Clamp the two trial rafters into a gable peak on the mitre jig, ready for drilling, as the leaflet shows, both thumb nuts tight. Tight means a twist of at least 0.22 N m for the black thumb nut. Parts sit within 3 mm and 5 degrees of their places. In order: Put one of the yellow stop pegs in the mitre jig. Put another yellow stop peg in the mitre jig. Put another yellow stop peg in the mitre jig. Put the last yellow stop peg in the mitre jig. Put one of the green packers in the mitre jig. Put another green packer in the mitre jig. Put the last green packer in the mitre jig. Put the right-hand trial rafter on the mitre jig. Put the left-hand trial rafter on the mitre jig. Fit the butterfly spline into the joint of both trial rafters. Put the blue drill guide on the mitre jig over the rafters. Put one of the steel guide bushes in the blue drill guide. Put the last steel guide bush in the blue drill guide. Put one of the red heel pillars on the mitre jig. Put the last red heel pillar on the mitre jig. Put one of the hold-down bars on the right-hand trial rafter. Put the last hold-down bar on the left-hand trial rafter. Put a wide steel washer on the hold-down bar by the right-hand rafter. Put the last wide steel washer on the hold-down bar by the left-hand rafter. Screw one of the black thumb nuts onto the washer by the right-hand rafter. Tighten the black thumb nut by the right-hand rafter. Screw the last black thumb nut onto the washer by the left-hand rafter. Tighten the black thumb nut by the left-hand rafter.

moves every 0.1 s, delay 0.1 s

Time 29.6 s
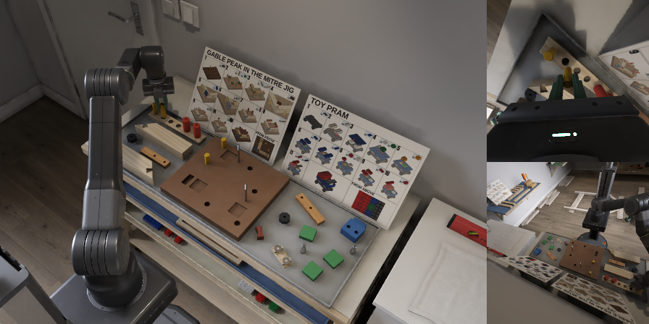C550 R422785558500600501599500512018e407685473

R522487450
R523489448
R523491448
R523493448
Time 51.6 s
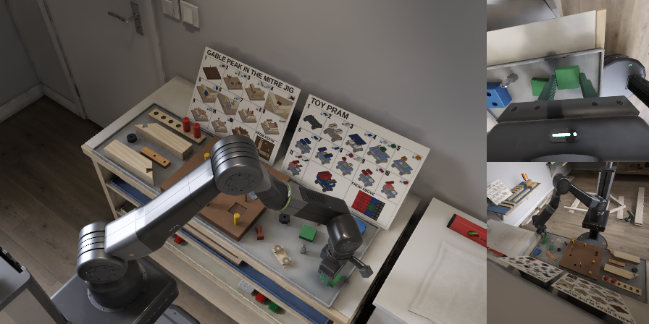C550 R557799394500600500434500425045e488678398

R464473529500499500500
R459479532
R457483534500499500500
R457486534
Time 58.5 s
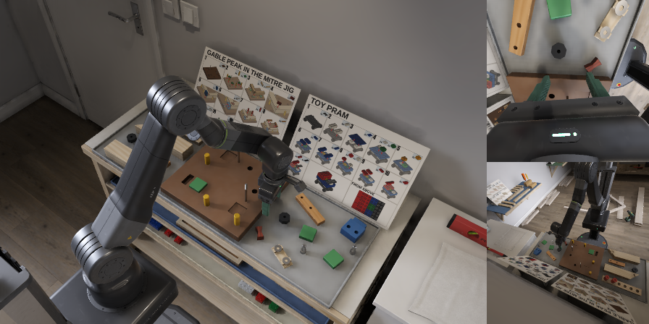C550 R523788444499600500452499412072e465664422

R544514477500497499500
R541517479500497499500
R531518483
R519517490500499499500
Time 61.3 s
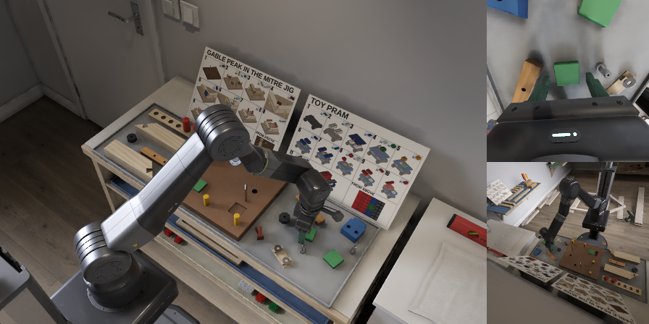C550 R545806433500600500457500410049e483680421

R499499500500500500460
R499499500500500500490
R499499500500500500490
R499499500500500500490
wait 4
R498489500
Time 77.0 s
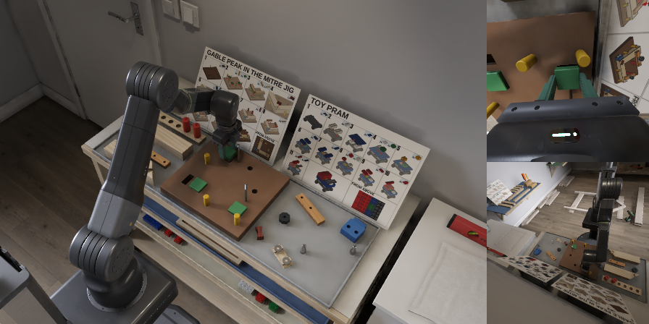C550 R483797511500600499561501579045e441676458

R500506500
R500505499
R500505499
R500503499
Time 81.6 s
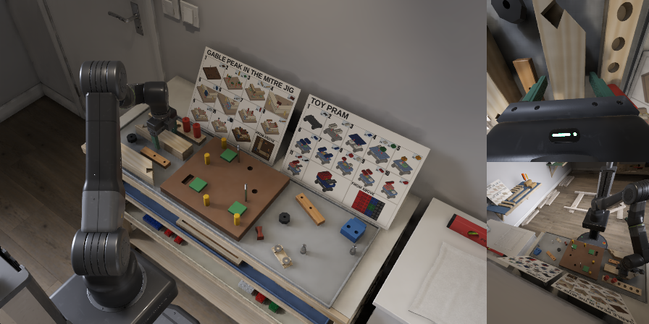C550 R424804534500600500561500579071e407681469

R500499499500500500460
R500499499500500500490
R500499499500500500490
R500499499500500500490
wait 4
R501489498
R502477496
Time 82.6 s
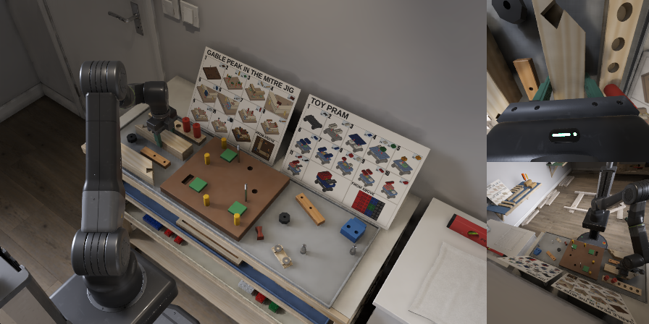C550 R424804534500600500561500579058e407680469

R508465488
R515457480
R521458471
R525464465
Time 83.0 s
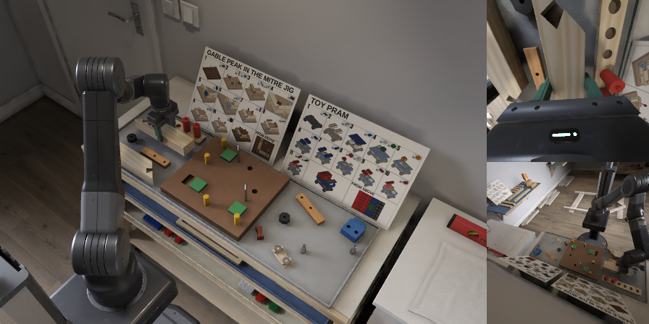C550 R429789528500600500561500579058e410668458

R529470462
R530473460
R531477458
R532480457
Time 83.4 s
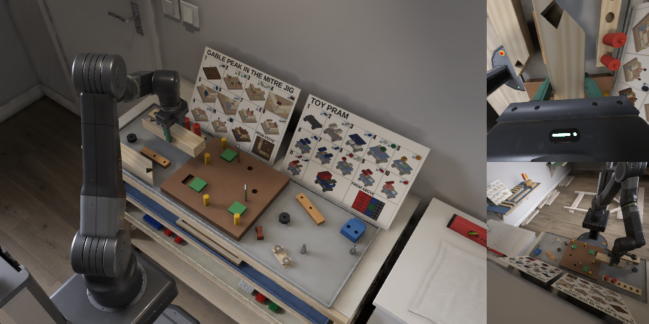C550 R441777512500600500561500579058e416657443

R533483456
R533485456
R533488456
R534491455
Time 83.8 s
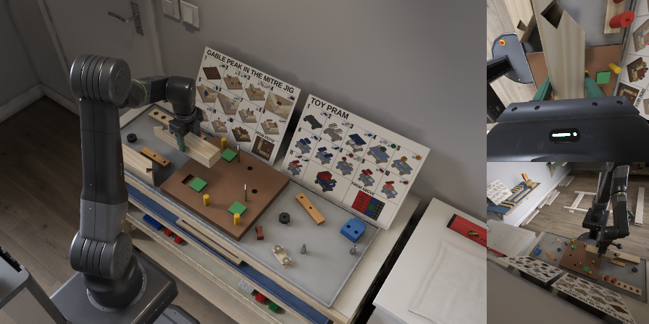C550 R455770493500600500561500579058e421650430

R534494455
R534497455
R533503455
R531510458
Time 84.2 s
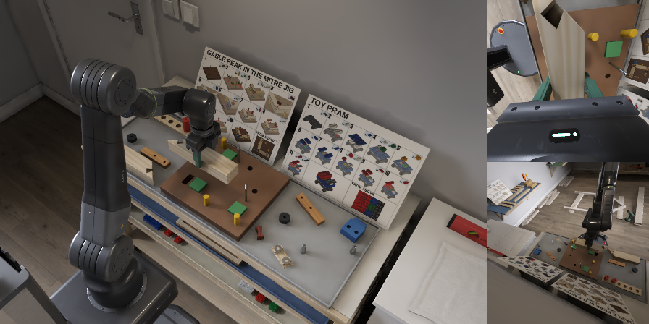C550 R470768474500600501561500579058e426647420

R524521468
R516529479
R508529490
R502522497
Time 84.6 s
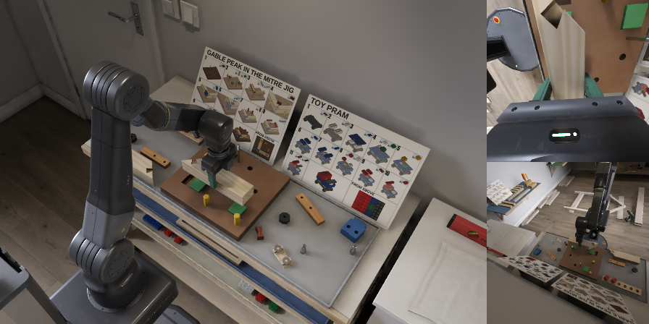C550 R479778461500600500561500579058e434650423

R499511499
R499503499
hold
hold
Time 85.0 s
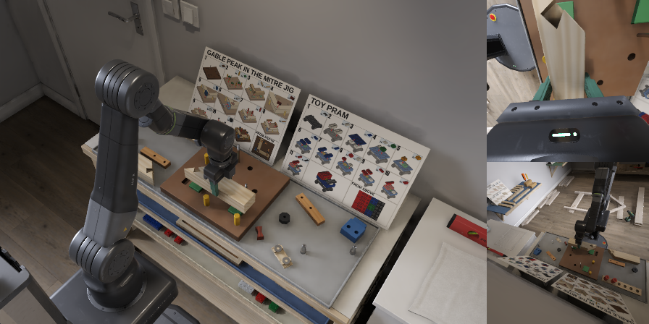C550 R479783461500600500561500579058e435651425

R499507500
R498516500
R499520500
R499519500
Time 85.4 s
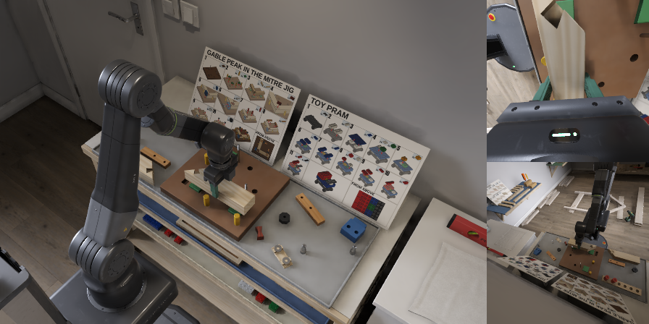C550 R479788461500600500561500579058e438654429

R499513499
R499506498
R498502498
R498502498
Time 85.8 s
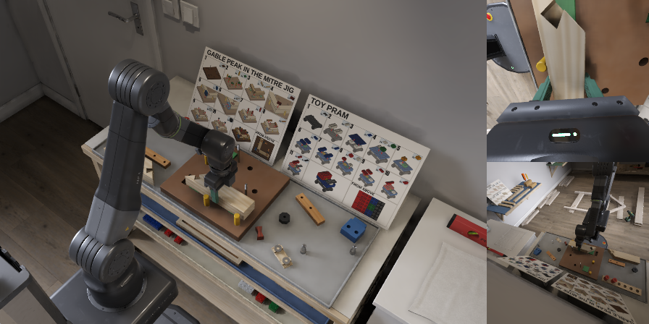C550 R479794461500600500561500579058e439656432

hold
hold
hold
R500500499500500501510
hold
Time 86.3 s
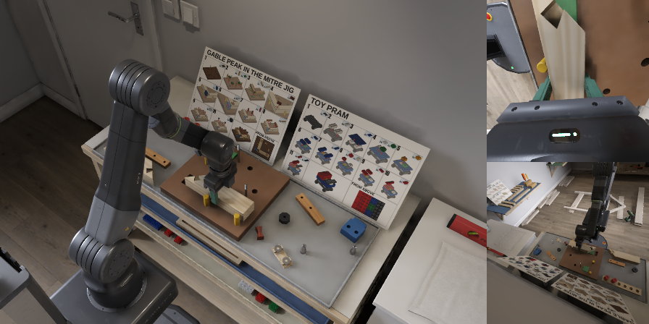C550 R478794461500600500561500579058e440656432

hold
hold
hold
R499500500
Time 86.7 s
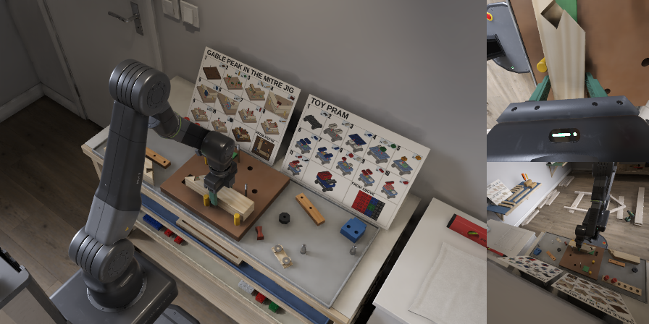C550 R479794461499600500561500579068e440657432

R499495500
R499486499
R499477499
R498471500
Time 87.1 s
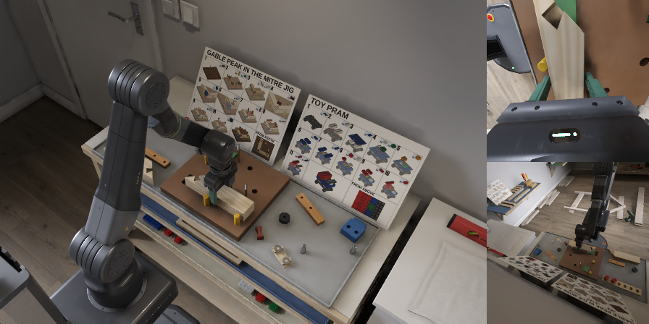C550 R478790461499600500561501579068e437654429

R490472505500500500503
R476477513
R464484519
R458490522
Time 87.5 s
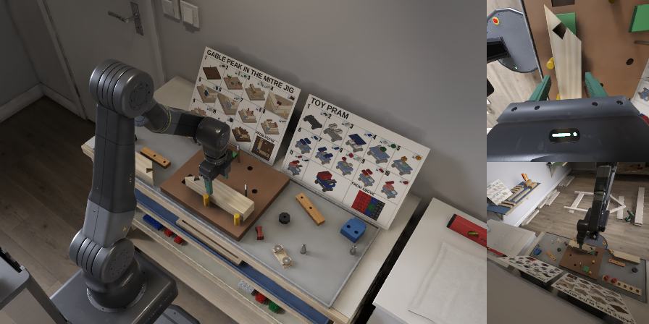C550 R472780465499600500561500579068e428649424

R455495523500499500500
R454498524
R454500524
R455501524
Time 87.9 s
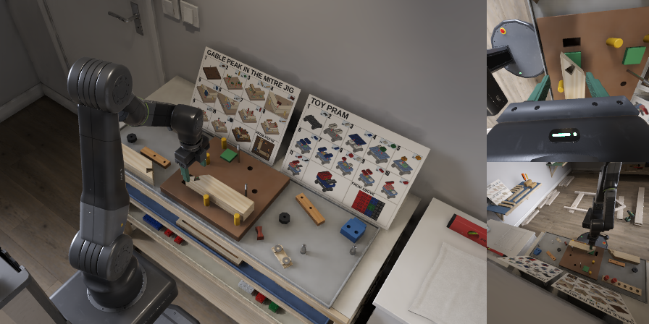C550 R452778475500600500560500580071e419648426

R455503524
R455504525
R455506525
R455507524
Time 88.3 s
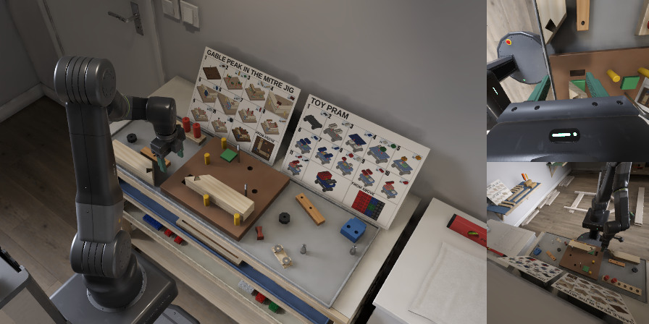C550 R433779486500600500560500580071e410650432

R455509524
R456511523501499500500
R458514522
R461517521
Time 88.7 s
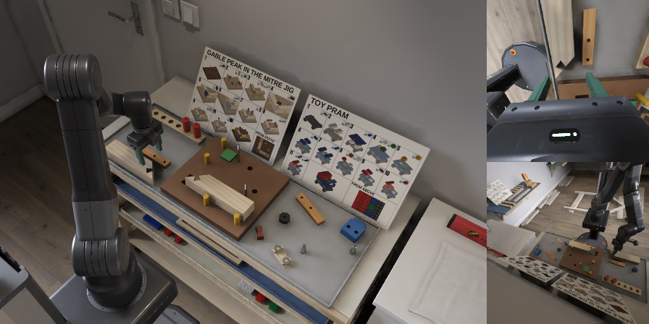C550 R414784497501600500560499580071e401655440

R470518516500500501500
R482517509
R492512504
R498505501
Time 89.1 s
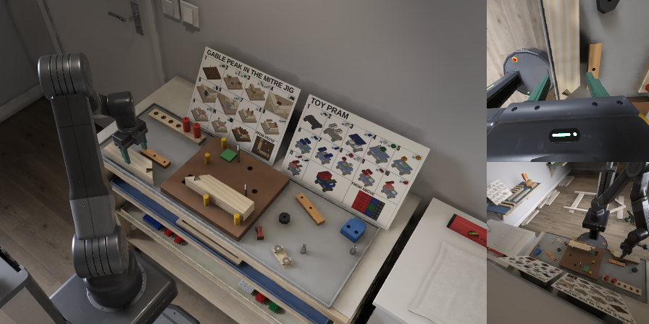C550 R402791503500600500560500580071e396660447

hold
hold
hold
R500507498
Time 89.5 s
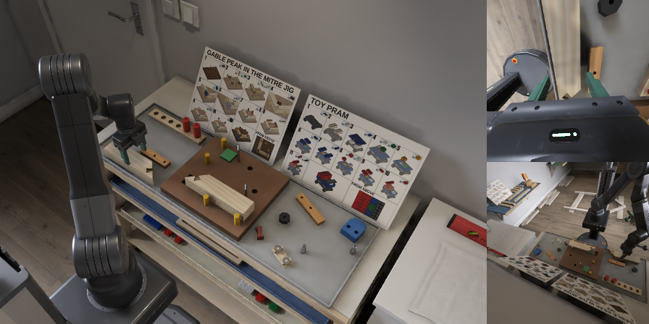C550 R402792504500600500560500580071e396660447

R501514498
R501520498
R501522498
R500519499
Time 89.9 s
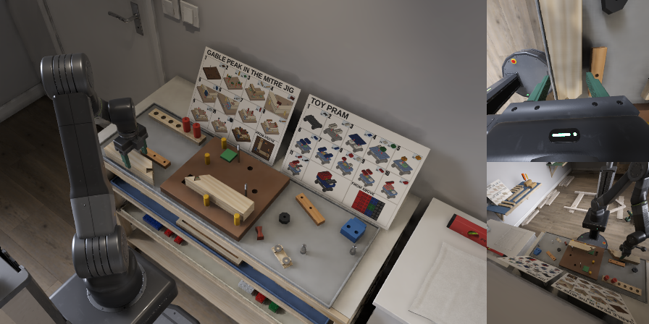C550 R402799503500600500560500580071e395664452

R500513499
R500506499
hold
hold
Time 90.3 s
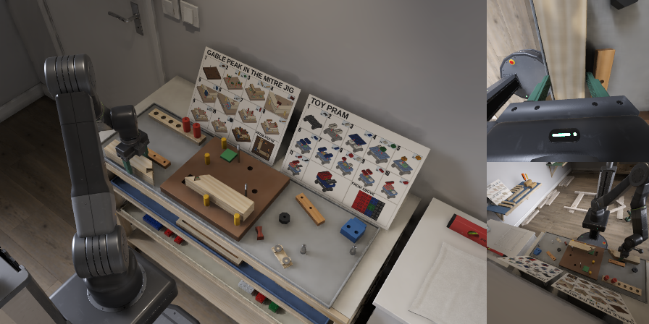C550 R402804503500600500560500580071e394667455

R501499499500500500460
R501499499500500500460
R500499499500500500460
R500499499500500500460
R500499499500500500490
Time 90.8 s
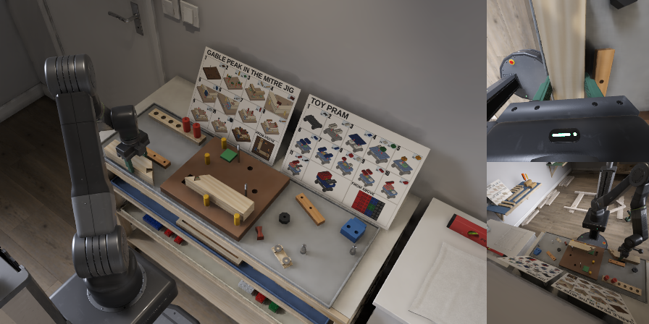C550 R402804503500600500560500580058e394667455

R500499499500500500490
R500499499500500500490
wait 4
R501490499
R503480499500502500500
R511469497501508500500
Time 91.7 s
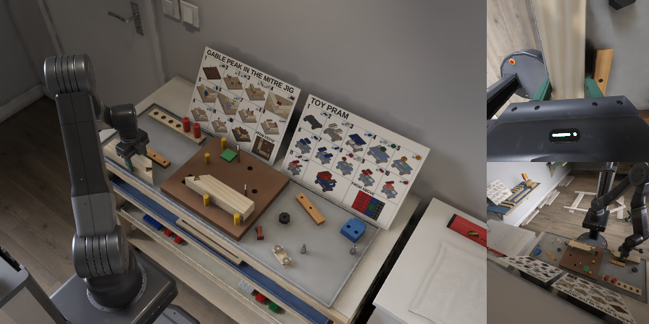C550 R403800503500600499561500580058e395664452

R521462495501514500500
R529464494500519500500
R533472494500522500500
R534479494500523500500
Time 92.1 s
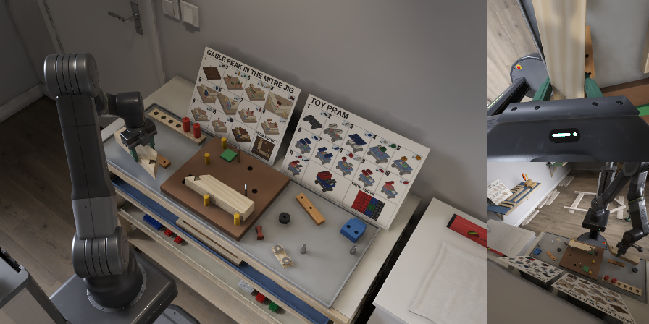C550 R414786501500600500580500560058e402657443

R534482493500523500500
R534484494500523500500
R534486494500523500500
R535488494500523500500
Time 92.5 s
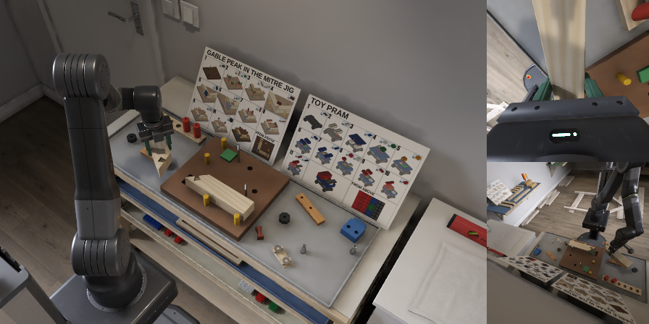C550 R429780499500600499596500529058e410654438

R535490493501523500500
R534492493501523500500
R534493493500523500500
R534494494500523500500
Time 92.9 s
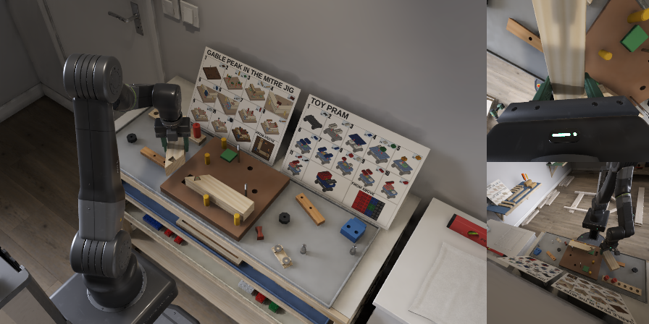C550 R444777496500600500600500494058e417653436

R534495494500523499500
R534497493500523499500
R533499494501523500500
R532503494501522500500
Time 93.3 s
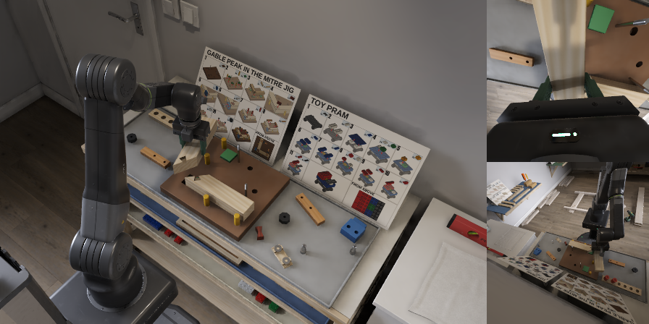C550 R459776494500600500591500459058e424654436

R530506494500520499500
R522508496500515499500
R513509497501509500500
R505506498
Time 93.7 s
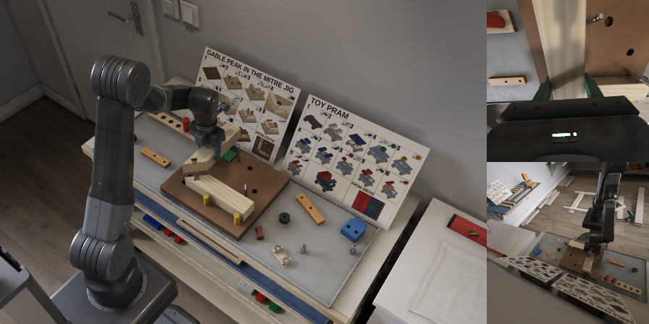C550 R469780492500600500580500439058e429657439

hold
R500499499500500499500
hold
hold
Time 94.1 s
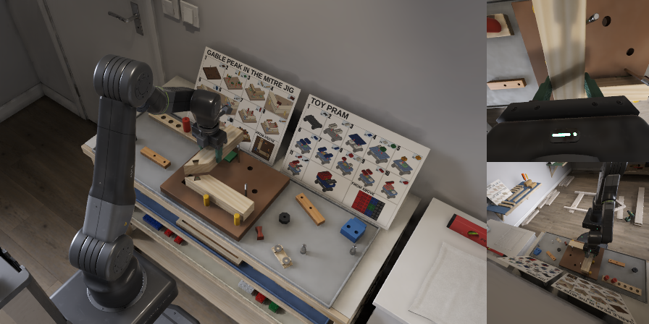C550 R469781492500600500579500439058e430657439

R500506500501500500500
R501514500
R501520499501500500500
R500521499
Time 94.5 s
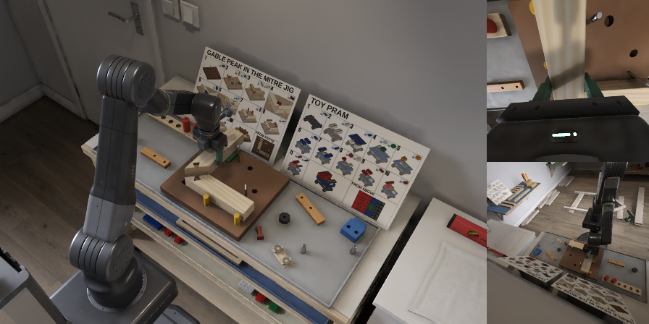C550 R470786492500600500579500439058e431660442

R499518499
R499513499
R499508498
R498504498
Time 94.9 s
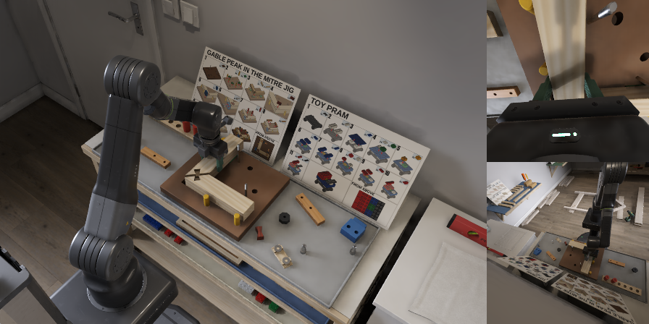C550 R469793492500600500579500439058e433663446

R498502499
R499501499
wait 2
R499499498
R499498498
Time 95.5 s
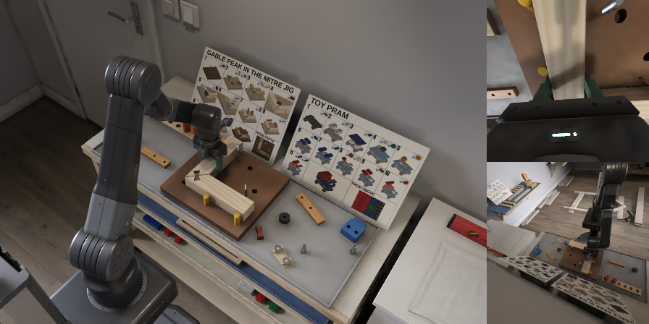C550 R469794492500600500579500439058e433663446

R500499498
R500500499
R500500499
hold
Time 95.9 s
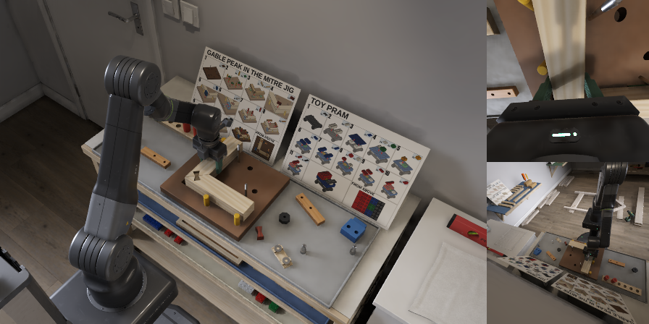C550 R469794492500600500579500439058e433663446

hold
R500501499501500500510
hold
hold
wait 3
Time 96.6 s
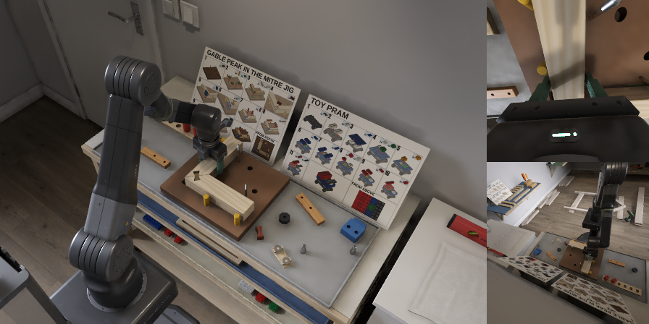C550 R469795492500600501579501439068e433663447

R500493499
R500484499
R500475498
R501470496500501500500
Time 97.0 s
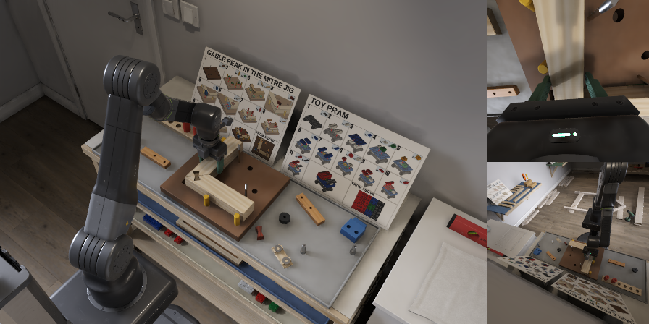C550 R469790492500600501579501439068e431660443

R508471488500504500478
R517475474500510500500
R525480463500514500500
R528485458500516500500
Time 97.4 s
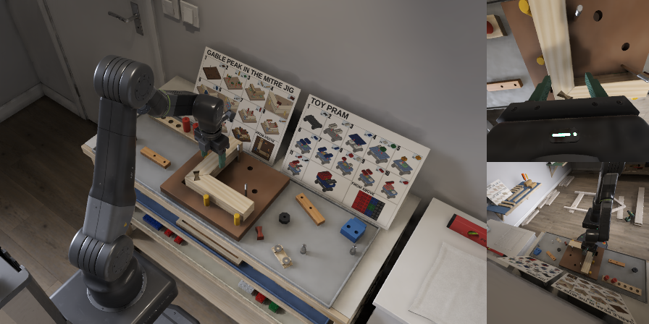C550 R474779484500600501572501431062e432654432

R529490455499517500500
R530494454499518500500
R530497454499518500500
R530500454499517500500
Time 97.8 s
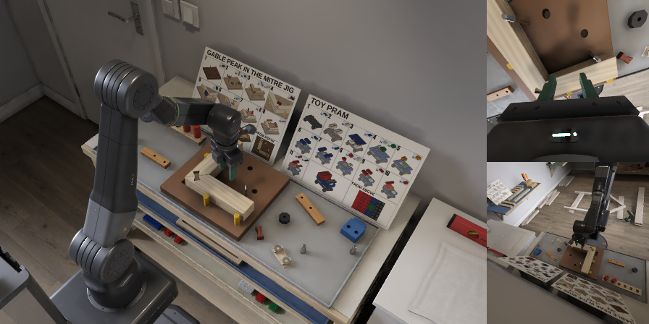C550 R487775465500600501552501415046e437651422

R530504455499517499500
R530508455499517499500
R528514457500517500500
R527521459500516500500
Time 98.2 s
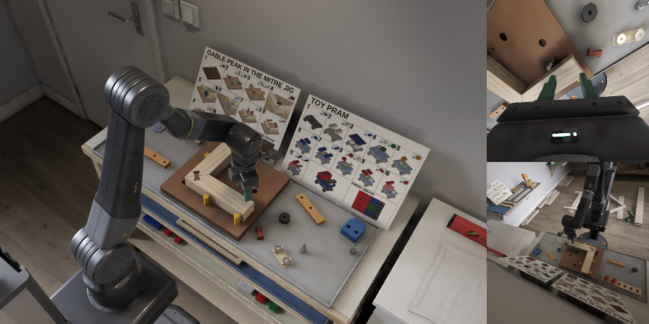C550 R501778443499600501525501403046e445651416

R522529466499513499500
R514538477499509499500
R507538489
R502530496500501500500
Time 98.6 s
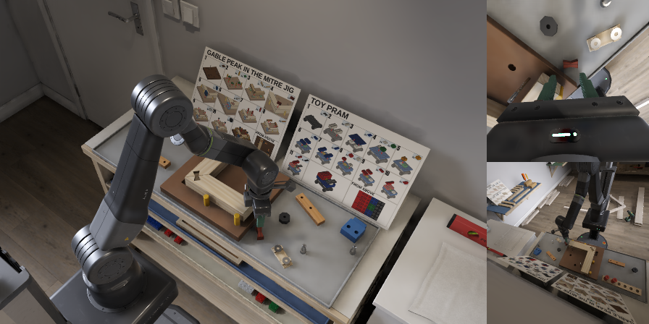C550 R508792433500600500512500401046e458658418

R500518499
hold
hold
R498499500
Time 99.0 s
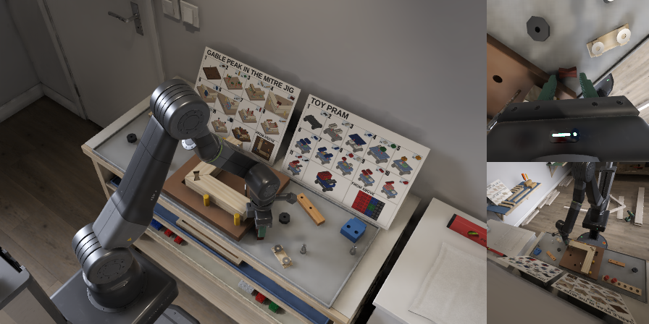C550 R509798432500600500511500401046e461661420

hold
R499504500
R499511499500501499500
R498515499
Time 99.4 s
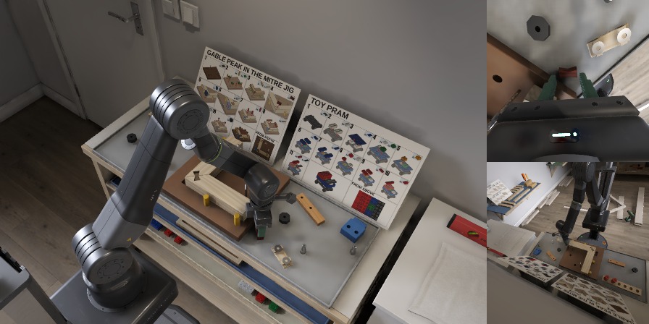C550 R509800432500600500511500401046e462662421

R498514500
R499510500
hold
hold
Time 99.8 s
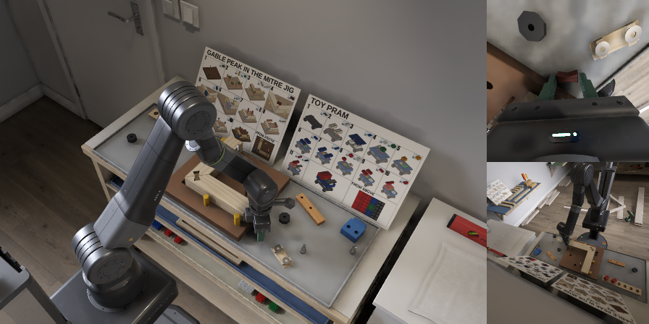C550 R509805432500600500511500401046e465665423

R499499499500500500460
R499499500499500500460
R499499500500500500460
R499499500500500500500
